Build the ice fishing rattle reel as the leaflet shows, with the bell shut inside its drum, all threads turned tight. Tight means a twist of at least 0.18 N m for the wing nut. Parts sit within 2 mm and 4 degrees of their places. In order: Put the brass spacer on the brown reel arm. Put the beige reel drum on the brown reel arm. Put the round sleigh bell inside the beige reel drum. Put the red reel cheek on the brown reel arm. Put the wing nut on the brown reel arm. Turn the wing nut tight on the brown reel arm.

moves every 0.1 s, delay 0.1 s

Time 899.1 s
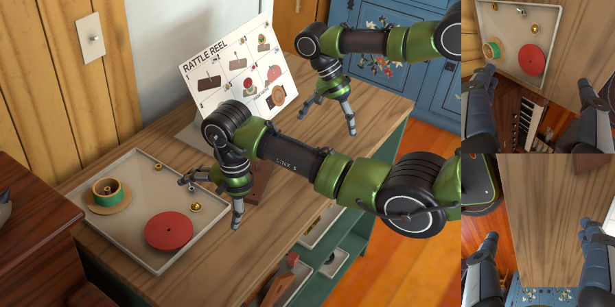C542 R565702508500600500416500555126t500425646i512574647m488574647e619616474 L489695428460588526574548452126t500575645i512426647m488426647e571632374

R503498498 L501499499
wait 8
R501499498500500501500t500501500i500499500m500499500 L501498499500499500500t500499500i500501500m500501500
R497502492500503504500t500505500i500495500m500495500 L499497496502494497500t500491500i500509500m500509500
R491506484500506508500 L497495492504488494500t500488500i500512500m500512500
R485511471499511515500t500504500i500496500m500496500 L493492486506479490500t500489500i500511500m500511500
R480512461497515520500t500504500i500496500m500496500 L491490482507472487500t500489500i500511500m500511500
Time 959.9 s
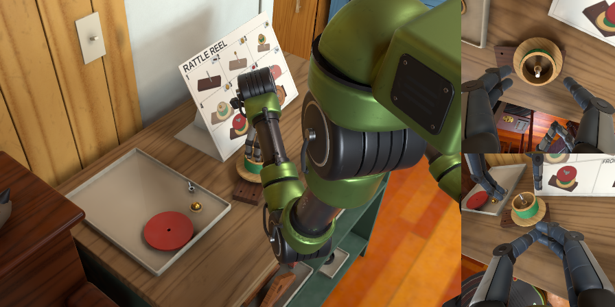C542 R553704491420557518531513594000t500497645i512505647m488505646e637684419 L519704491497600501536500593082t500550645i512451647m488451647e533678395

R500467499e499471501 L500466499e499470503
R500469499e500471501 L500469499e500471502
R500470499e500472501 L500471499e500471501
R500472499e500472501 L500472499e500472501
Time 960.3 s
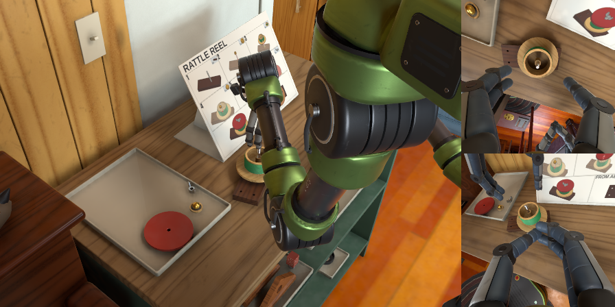C542 R553695491420557518531513594000t500497645i512505647m488505646e637677419 L519695491497600501536500593082t500550645i512451647m488451647e533671396

R501472499e500472501 L500472499e500472501
R501472499e500472501 L500472499e500472501
R501472499e500472501 L500472499e500472501
R500472499e500472501 L500472499e500472501
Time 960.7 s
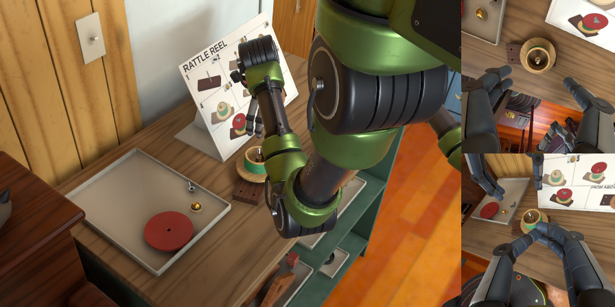C542 R553686491420557518531513594000t500497645i512505647m488505646e637668419 L519686491497600501536500593082t500550645i512451647m488451647e533662396

R500476499e500472501 L501476499e500472499
R500482499e500476500 L501482499e500476498
hold
hold
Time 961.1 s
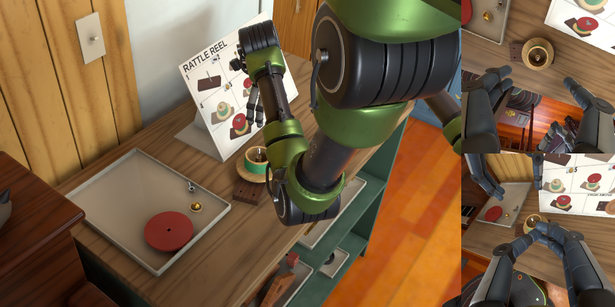C542 R553678491420557518531513594000t500497645i512505647m488505646e637658419 L519678491497600501536500593083t500550645i512451647m488451647e533653395

hold
hold
hold
hold
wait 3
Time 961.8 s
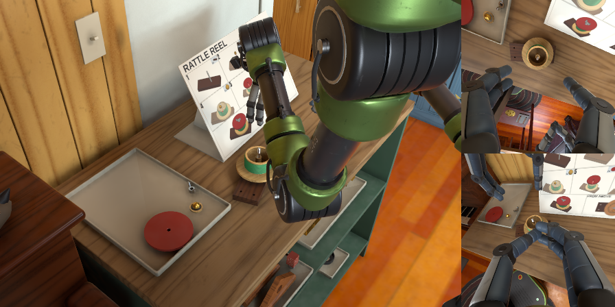C542 R553677491420557518531513594000t500497645i512505647m488505646e637657418 L519678491497600501536500593082t500550645i512451647m488451647e533652395

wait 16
L493506494500501500500t500494499i500506499m500506499
L485515488500502500500t500487490i500512491m500512491
L475526481500503499500t500487489i500512490m500512490
L468534475500503499500t500487486i500513486m500512486
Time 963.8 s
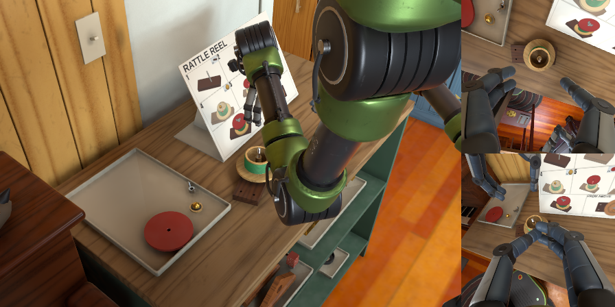C542 R554677491420557518531513594000t500497645i512505647m488505646e637657418 L516681488497600501538500592060t500539638i512462640m488462640e532653392

L464540472500503499500t500488492i500511491m500511491
L462544471500503499500t500489495i500510494m500510494
L461545470t500490498i500509498m500510498
L460544469499502499500t500494499i500506499m500506499
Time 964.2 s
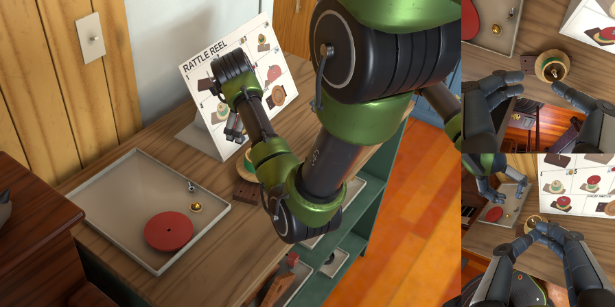C542 R553677491420557518531513594000t500497645i512505647m488505646e637657419 L504695480499600501541500591034t500526630i512475631m488475631e531655385

L459542468499502500500t500496500i500505500m500505500
L458541467499502500500t500498500i500501500m500501500
L457540467500502500500t500496498i500503499m500503499
L457540468500502500500t500499500i500501500m500501500
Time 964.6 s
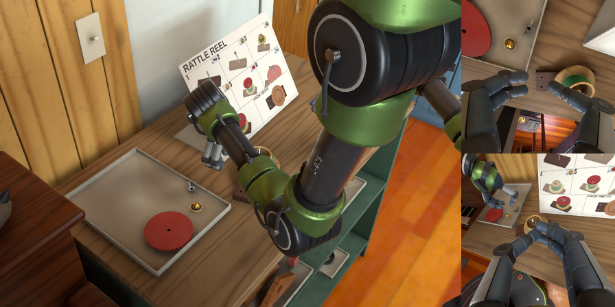C542 R553677491420557518531513594000t500497645i512505647m488505646e637657419 L492707471499600500543500590026t500522629i512478631m488478631e530655381

L460541469500502500500t500496498i500503499m500503499
L465541473500502500500t500501501i500501500m500500501
L474537479
L483531486
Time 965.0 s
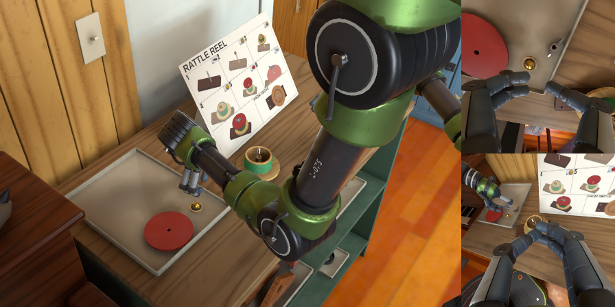C542 R553677491420557518531513594000t500497645i512505647m488505646e637657419 L479721461500600500545500589023t500520629i512480630m488480631e527655380

L491520492
hold
hold
hold
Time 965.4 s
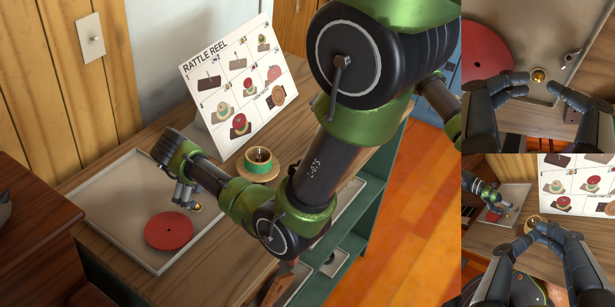C542 R553677491420557518531513594000t500497645i512505647m488505646e637657419 L476727459500600500545500589024t500521629i512480630m488480631e526655380

L501500499
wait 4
L504507499
L507514499
L507519499
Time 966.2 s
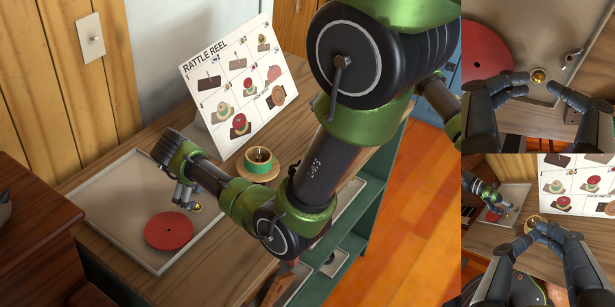C542 R553677491420557518531513594000t500497645i512505647m488505646e637657419 L477728459500600500545500589024t500521629i512480630m488480631e526655380

L504519500
L502513500
hold
L501502499
